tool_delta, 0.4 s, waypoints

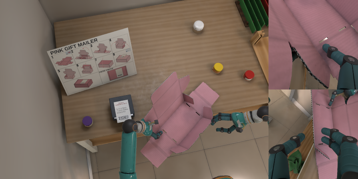R 416 1246 255, -77 63 -10, -56 -59 58, 37, tips 0 -28 145, 12 26 147, -12 26 147. L 130 1309 261, 65 75 15, 21 1 -98, 38, tips 0 30 145, 12 -25 147, -12 -25 147. Base. Camera 2146, 0 94 34, 100 0 0

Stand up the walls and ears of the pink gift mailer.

R500501565500500500498t500501500i500499500m500499500 L500500500500500500499t500500501i500502500m500500500 B500500500
